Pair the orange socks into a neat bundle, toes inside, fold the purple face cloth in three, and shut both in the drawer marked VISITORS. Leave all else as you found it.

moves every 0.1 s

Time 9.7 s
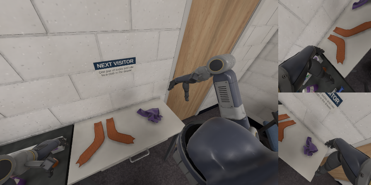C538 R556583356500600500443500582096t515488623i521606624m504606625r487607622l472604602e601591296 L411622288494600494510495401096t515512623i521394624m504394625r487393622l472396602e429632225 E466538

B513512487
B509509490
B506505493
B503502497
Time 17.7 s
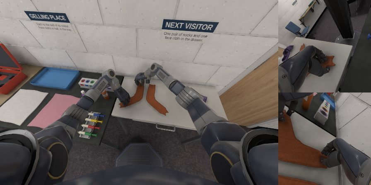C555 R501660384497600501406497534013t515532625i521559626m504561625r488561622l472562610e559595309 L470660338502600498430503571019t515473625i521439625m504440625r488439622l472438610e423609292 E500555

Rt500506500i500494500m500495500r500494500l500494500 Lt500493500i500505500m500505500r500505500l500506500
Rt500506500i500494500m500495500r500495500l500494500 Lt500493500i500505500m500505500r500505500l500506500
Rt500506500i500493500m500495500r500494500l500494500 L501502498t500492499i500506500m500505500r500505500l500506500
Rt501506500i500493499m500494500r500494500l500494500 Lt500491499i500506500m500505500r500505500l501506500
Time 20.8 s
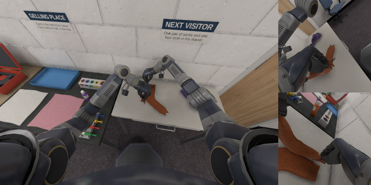C555 R516645380496600501402496520000t514540625i521552626m504551625r487547622l473549610e573594306 L509631332503600499400503509000t515461625i522450626m505451625r488453622l472451610e433615289 E500555

R513511496500497500500 L534524493501482500500
R514510495500496500500 L535523493501483500500
R513509496500496500500 L535522493501483500500
R512509496500497500500 L533522493501483500500
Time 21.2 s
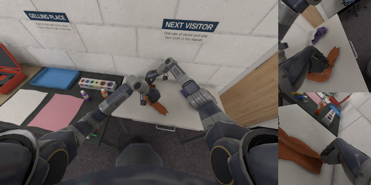C555 R523651379496600500401496514000t514540625i521552626m504551625r487547622l473549610e573595305 L526642329503600500402503479000t515461625i522450626m505451625r488453622l472451610e440619285 E500555

R511508496500498500500 L530522494500486499500
R510508496500498500500e502498500 L526521496500488499500
R509508497500498499500 L522520496501490500500
R508507498500498499500 L521519496501490500500
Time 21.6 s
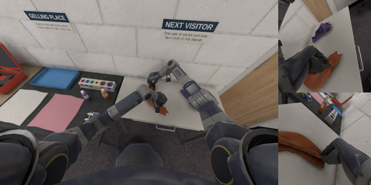C555 R527654378496600500401496511000t514540625i521552626m504551625r487547622l473549610e574595305 L537650327503600500407503463000t515461625i522450626m505451625r488453622l472451610e446621283 E500555

R507507497501498500500 L520518496501490500500
R507507497501498500500t505532485 L518517496501491500500t504469485
R504504497t504522490i499488495m500497497r499506500l499505500 L511510497t503479491i498510496m499502498r499495500l499495500
R500501498t502501497i500505499m500509499r500513500l498515501 L503503498t501499498i499491501m499490500r500489500l498485501
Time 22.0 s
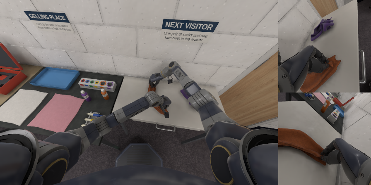C555 R530658377496600501400496508000t514540625i521552626m504552625r487548622l473550610e574595305 L546658326502600502413503451000t515461625i522450626m505450625r487452622l472450610e451621282 E500555

Rt501486499i500515500m500513499r500521500l499523501 L499499499500500499500t500513500i500484500m499485500r500480500l500478500
Rt501482500i499518499m500516500l500516500 Lt501517500i499481500m500486499r500485500l501484500
Rt501483501m500512501l501507499 Li499486499m500487500r500491500l501493499
Rt500493500i500506499m500506501r500504500l501502499 Lt500506500i499494499m500493500r500495500l501497499
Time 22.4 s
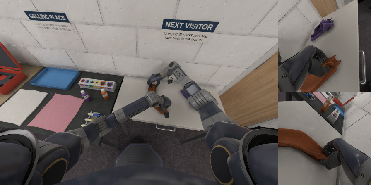C555 R530658377496600500400496509028t515525624i521569625m504568625r487568622l472570610e574595305 L546658326503600502413503451027t515475624i521431626m504434625r487434622l472430610e451621282 E500555

Rt500499500i500501500l501502499 Li500500499
Ri500499500 Li500501500
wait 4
R499499498
hold
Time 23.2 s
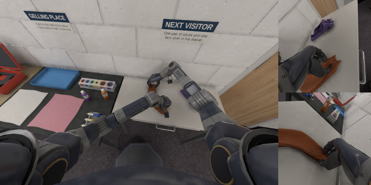C555 R530658377496600501400496508031t515524624i521570625m504570625r487570622l473572609e574595305 L546658326503600502413503451031t515476624i521431625m504430625r487431622l472428609e451621282 E500555

hold
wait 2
R499481499 L499483499
R500464498t500495500i500505500m500505500r500505500l500505500 L497466499e500492513
R503462493500503500500t500490500i500510500m500510500r500510500l500509500 L489461500
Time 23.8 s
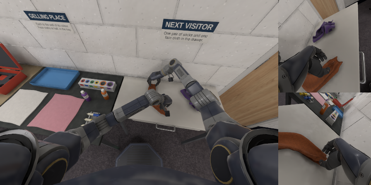C555 R530651377496600501400496509032t515523624i521570625m504571625r487571622l473573609e577594304 L545651326503600502413504451031t515476624i521431625m504430625r487431622l472428609e451620284 E500555

R508470486499506500500 L478466500500499501500
R514480478500510500500m500505500l500505500 L465470502499499501500
R518488472500514500500e531517467 L453474504499499501500
R520491468499516500500e529518462 L447476504499499502500
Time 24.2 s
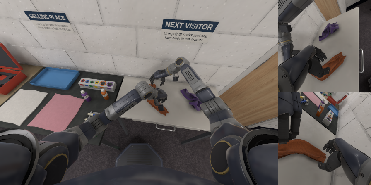C555 R536641369497600501403497523050t515515624i521579625m504579625r487579622l472581609e589600294 L531637327502600501414503449031t515476624i521431625m504430625r487430622l472428609e444621283 E500555

R520492466499516500500e523519460 L445476504
R518495465500516500500e517521458 L446478505499500502500
R516497464500516500500 L448480505499499502500t500504500i500495500m500496500r500495500l500495500
R511503460499516500500 L454485507499496501500t500507500i500492500m500493500r500492500l500492500
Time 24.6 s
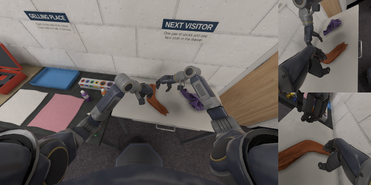C555 R544639356497600502410496544050t515514624i521579625m504579625r487579622l472582609e597609275 L511629329500600501414501449031t515476624i521431625m504430625r487430622l472428609e436622279 E500555

R505508455499516500500 L459490510499494501500
R501512452499517500500 L463494511499493501500
R499513453500516500500e469529443 L467496511500493500500
R498509467500511499500e473519460 L478497508500495500500t500501500
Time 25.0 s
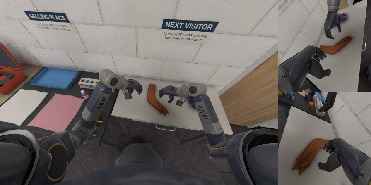C555 R546644335497600503426496567050t515514624i521579625m504579625r487579622l472582609e589623249 L493625334500600500420500440045t515483624i521423625m504423625r487423622l472420609e431622276 E500555

R498505483499505499500 L488498504500497501500
R499504490499503499500 L494499503500498501500
R500504490499503500500e484506489 L495500502500498500500
R500503490499502500500e479508489 L494499501
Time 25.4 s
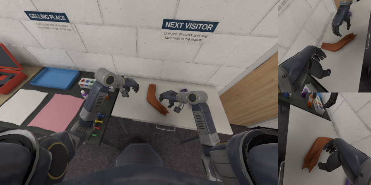C555 R546646329497600502432496573050t515514624i521579625m504579625r487579622l472582609e581626242 L489624336500600500422500437045t515483624i521423625m504423625r487423622l472420609e430622276 E500555

R500503489500502500500e476508490 L493498501500499500500
R499503489500503500500e474507489 L493498501500499500500
R499502490500503499500e474506491 L494499501500498500500
R501499495501503498500e512495492 L494499501
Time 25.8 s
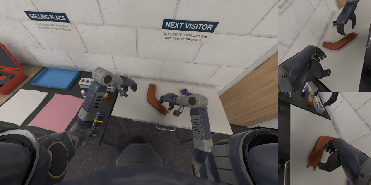C555 R546647325498600503435496576050t515514624i521579625m504579625r487579622l472582609e569630237 L486624337500600500424500435045t515483624i521423625m504423625r487423622l472420609e430622276 E500555

R501499495502503499500e563477491 L494499502500499500500
R500503489500503501500e582463491 L495499501500499500500
R499504489498502502500e553471496 L498499500
R499502494
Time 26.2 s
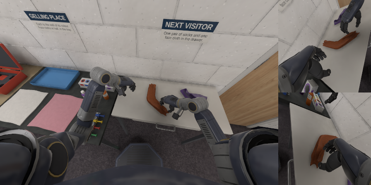C555 R546647322499600503437497578050t515514624i521580625m504579625r487579622l472582609e594618234 L484624338500600499425500434045t515483624i521423625m504423625r487423622l472420609e429622276 E500555

hold
hold
hold
hold
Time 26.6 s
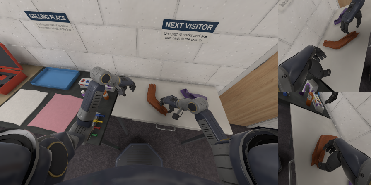C555 R546648322498600502438497578050t515514624i521580625m504579625r487579622l472582609e595618233 L484624338500600499425500434045t515483624i521423625m504423625r487423622l472420609e430622276 E500555

hold
R501500500
L500499499
hold
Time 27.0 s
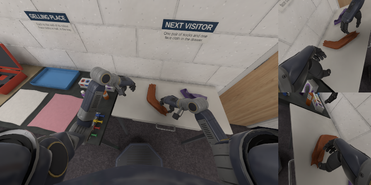C555 R546648322498600502438497578050t515514624i521580625m504579625r487579622l472582609e595618234 L484624338500600499425500434045t515483624i521423625m504423625r487423622l472420609e429622276 E500555

hold
R502511494500503500500e510492493
R505524491500505500500e518484487
R505528493e517484491
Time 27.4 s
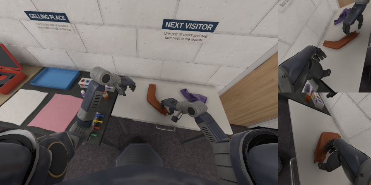C555 R547653320498600502441497580050t515514624i521580625m504579625r487579622l472582609e599615231 L484623338500600499425500434045t515483624i521423625m504423625r487423622l472420609e429622276 E500555

R501524497e513488499
R500514499e508494502
Re503498501
hold
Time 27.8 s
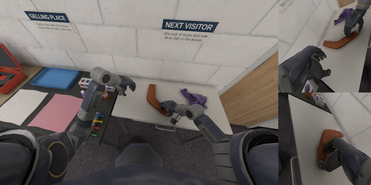C555 R548660320497600503441496581050t515514624i521579625m504579625r487579622l472582609e603611230 L484624338500600499425500434045t515483624i521423625m504423625r487423622l472420609e429622276 E500555

Rt500505500i500496500m500496500r500495500l500496500
Rt500506500i500495500l500495500 L500500499
Ri500495500m500496500r500494500l500495500
Rt500504500i500495500m500496500r500494500l500495500
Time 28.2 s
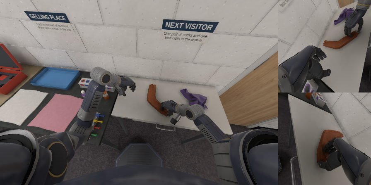C555 R548660320497600503441496581041t515520624i521575625m504576625r487574622l472576609e603611230 L484624338500600499425500434045t515483624i521423625m504423625r487423622l472420609e429622276 E500555

Rt500503500i500496500m500496500r500494500l500495500
Rt500503500i500495500r500494500l500495500
Rt500503500i500496500m500496501r500494500l500495500
Rt500504500i500496500r500494500l500495500
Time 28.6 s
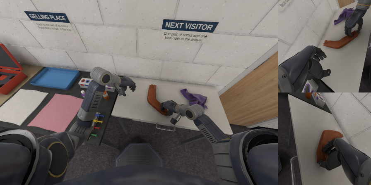C555 R548660320497600503441496581033t515523624i521570625m504571625r487566622l472570609e603611230 L484624338500600499425500434045t515483624i521423625m504423625r487423622l472420609e429622276 E500555

Rt500504500i500495500m500496501r500494500l500495500
Rt500504500i500495500m500495500r500494500l500495500
Rt500504500i500495500m500495500r500494499l500495500
Rt500504500i500495500m500495500r500494499l500495500
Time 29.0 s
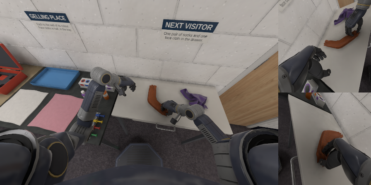C555 R548660320497600503441496581022t515528624i521564625m504566625r487558622l472564609e603611230 L484624338500600499425500434045t515483624i521423625m504423625r487423622l472420609e429622276 E500555

Rt500504500i500495500m500496500r500494500l500495500
Rt500504500i500495500m500496501r500495500l500495500
Rt500505500i500495500m500496501r500495500l500494500
Rt500505500i500494500m500496501r500494500l500494500
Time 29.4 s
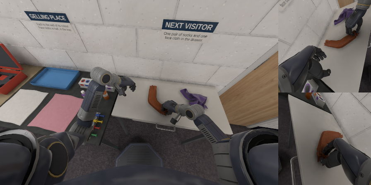C555 R548660320497600503441496581012t515532624i521559626m504560625r487552622l472557609e603611231 L484624338500600499425500434045t515483624i521423625m504423625r487423622l472420609e429622276 E500555

Rt500505500i500494500m500495500r500495500l501494500
Rt500505500i500494500m500495500r500496500l501494500
R500502498t500505500i500493499m500495500l500495500
Rt500506500i500493499m500495501
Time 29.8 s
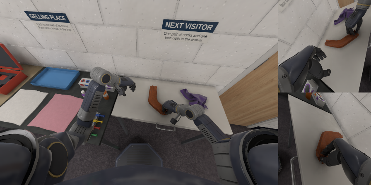C555 R548660320497600503441496581004t515535625i521553626m504555625r487547622l472550610e603611230 L484624338500600499425500434045t515483624i521423625m504423625r487423622l472420609e429622276 E500555

Rt500507499i500493498m500495500
Rt500505499i500495499m500499500
Rt501517495i499491497m500496498
Rt503528489i498485494m501494497
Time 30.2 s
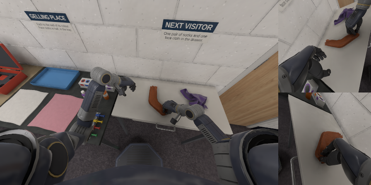C555 R548660320497600503441496581001t515536626i523551626m504553625r487547622l472549609e603611230 L484624338500600499425500434045t515483624i521423625m504423625r487423622l472420609e429622276 E500555

Rt504536484i497482492m501491496
Ri496481492
hold
Rm500490496
hold
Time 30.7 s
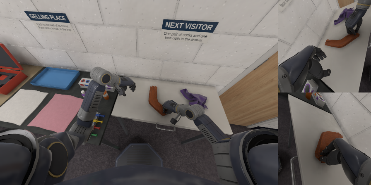C555 R548660320498600503441496581000t515537626i523550626m504553625r487547622l472549609e603611230 L484624338500600499425500434045t515483624i521423625m504423625r487423622l472420609e429622276 E500555

R499499500499500499500
R496487504495500496500t504535484e509498525
R491474511491501493500e511496550
R486471517488502492500i496481491e503499565
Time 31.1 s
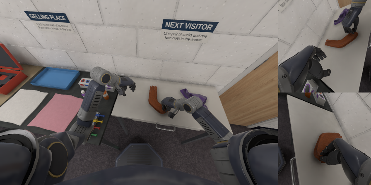C555 R545652323505600493442508581000t515537626i523551626m504552626r487547622l472549609e605611241 L484624338500600500425500434045t515483624i521423625m504423625r487423622l472420609e429622276 E500555

R482475520487503491500e490502570
R480484522487504491500e484498572
R478493523486505491500t504535484e482489571
R478503524486505491500
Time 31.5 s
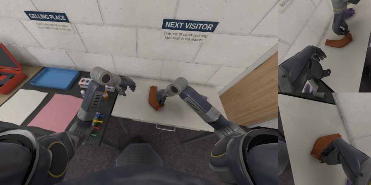C555 R538647332516594472450533580000t515538625i522552626m503552626r487547622l472549609e600609271 L484624338500600499425499434045t515483624i521423625m504423625r487423622l472420609e429622276 E500555

R480510523487504491500
R483517518489504493500
R487519513492504495500t504534484
R494513506496503497500t503523490i498489495m501497497r500506501l499505501
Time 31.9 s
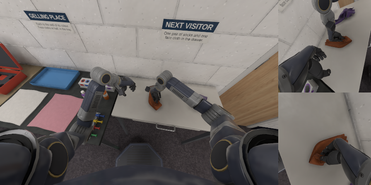C555 R532654339523587456459550577000t515538625i522552626m503552626r487547622l472549609e590604289 L484624338500600499425500434045t515483624i521423625m504423625r487423622l472420609e430622275 E500555

R498504501499501499500t501503496i499505499m501508499r500511501l499514501
R500500499t500488499i499516501m501513500r500520500l500520500
Rt500484499i500516499m500516500r500515500
Rt500484501i500514499m500512500r501508499l501507499
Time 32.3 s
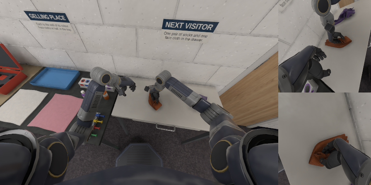C555 R532654339523586455460550577020t515530624i521565626m504565625r487565622l471567610e589604291 L484624338500600500425500434045t515483624i521423625m504423625r487423622l472420609e429622275 E500555

Rt500493500i500505499m500505500r500505499l501504499
Rt500499500
Rt500501500r500503500
Rl500501500
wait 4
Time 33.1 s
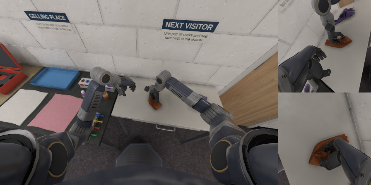C555 R532654339523587456460550577031t515524624i521570625m504570625r488570621l472572609e589604290 L484624338500600499425500434045t515483624i521423625m504423625r487423622l472420609e429622275 E500555

R498497501509502504500t500495500i500505500m500505500r500505500l500505500
R496495503518504509500
R495493505522506511500e512517467
R494494507522507510500i500501500
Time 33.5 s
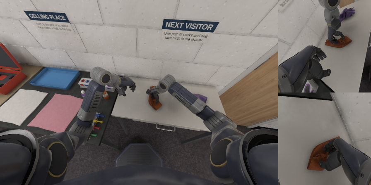C555 R530653342512596474460528587040t515520624i521574625m504574625r488574622l472576609e593609281 L484624338500600499425500434045t515483624i521423625m504423625r487423622l472420609e429622275 E500555

R491494510522508509500
R489494514520508507500t500496500i500504500m500504500r500504500l500505500
R494489522513506505500t500495500i500505500m500505500r500505500
R501485529507504503500l500504500
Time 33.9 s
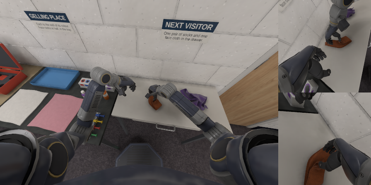C555 R526650350500600501469499595046t515517624i521577625m504578625r488578622l472580609e591615272 L484624338500600500425500434045t515483624i521423625m504423625r487423622l472420609e430622276 E500555

R507487532503507501500e498489523
R508491530501513500500r500501500e495489524
R508496528500519500500
R507500526500523500500
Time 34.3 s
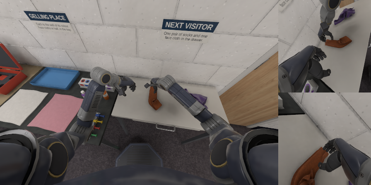C555 R529646363499600503487497599050t515514624i521579625m504580625r487580621l472581609e588611281 L484624338500600499425499434045t515483624i521423625m504423625r487423622l472420609e429622275 E500555

R507501525500524499500
R506501523501523499500
R504500514501514500500
hold
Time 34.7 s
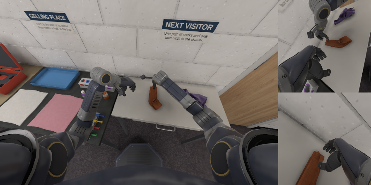C555 R532647373500600503517497599050t515514624i521579625m504580625r487580621l472581609e582610289 L484624338500600499425500434045t515483624i521423625m504423625r487423622l472420609e430622275 E500555

hold
R500500498
hold
hold
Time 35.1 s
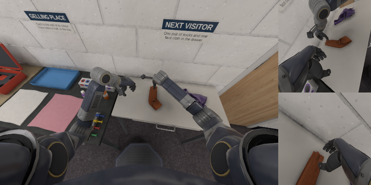C555 R532647373500600503517497598050t515514624i521579625m504580625r487580621l472581609e581610289 L484624338500600500425500434045t515483624i521423625m504423625r487423622l472420609e429622275 E500555

R499508500
R498517500
R497520500e497502499
R497519500
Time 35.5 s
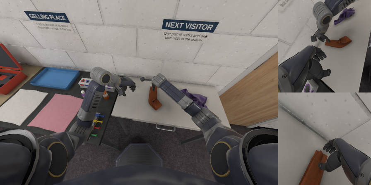C555 R531654374501600503517497599050t515514624i521579625m504580625r487580621l472581609e581611288 L484624338500600499425500434045t515483624i521423625m504423625r487423622l472420609e430622275 E500555

R498519501
R498519500
R499511500
hold
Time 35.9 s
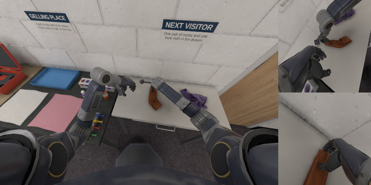C555 R530660374500600503517497599051t514514624i521579625m504580625r487580621l472581609e579612288 L484624338500600500425500434045t515483624i521423625m504423625r487423622l472420609e430622275 E500555

hold
Rt501504501i500496500m500496500r500496500l500496500
Rt501505500i500495500m500495500r500495500l500495500
Ri500495500m500495500r500495500l500495500
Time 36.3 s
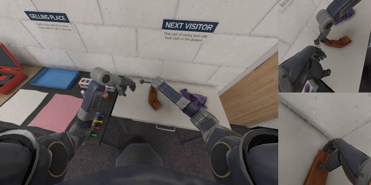C555 R530660374500600503517497599045t514515624i521575625m504576625r487576622l472577609e579612288 L484624338500600500425500434045t515483624i521423625m504423625r487423622l472420609e430622275 E500555

Rt501505500i500495500m500495500r500495500l500495500
Rt501504500i500495500m500495500r500495500l500495500
Rt501504500i500495500m500495500r500495500l500495500
Rt501505500i500495500m500495500r500495500l500495500
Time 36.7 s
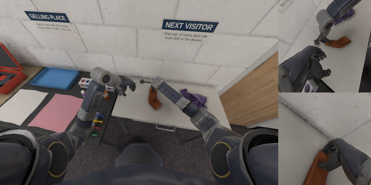C555 R530660374500600503517497599037t514518624i521570625m504570625r488570622l472571609e579612288 L484624338500600500425500434045t515483624i521423625m504423625r487423622l472420609e430622276 E500555

Ri500495500m500495500r500495500l500495500
Rt501505500i500495500m500495500r500495500l501495500
Rt501505500i500495500m500495500r500495500l501495500
Rt501505500i500495500m500495500r500495500l500495500
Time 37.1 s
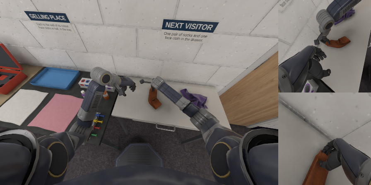C555 R530660374500600503517497599027t515521624i521563625m504564625r488564622l473565609e579612288 L484624338500600500425500434045t515483624i521423625m504423625r487423622l472420609e430622276 E500555

Rt501505500i500495500m500495500r500495500l500495500
Rt500505500i500495500m500495500r500495500l500495500
Rt500506500i500495500m500495500r500495500l500495500
Rt500506500i500494500m500495500r500495500l500495500
